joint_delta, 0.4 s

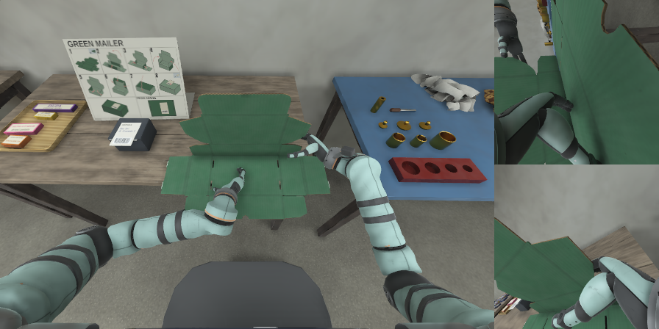R joints 15 23 -2 104 98 -56 48, 500 -129 914, 0 99 -13, 100 -1 -7, 70, tips 13 -2 104, 18 78 106, 3 82 105. L joints 35 29 -67 115 3 -93 45, 444 66 789, 62 46 -64, -63 77 -7, 81, tips 10 13 101, 13 -94 101, 3 -93 103. Torso joints 228. Base. Head 0 48. Camera 142 -1 1340, 56 0 -83, 0 -100 0

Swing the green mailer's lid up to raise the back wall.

R388433529546579488289499t500500500i500500500m500498501 L501497503493511496496500t503496502i505504502m500501500 T499 B500500500
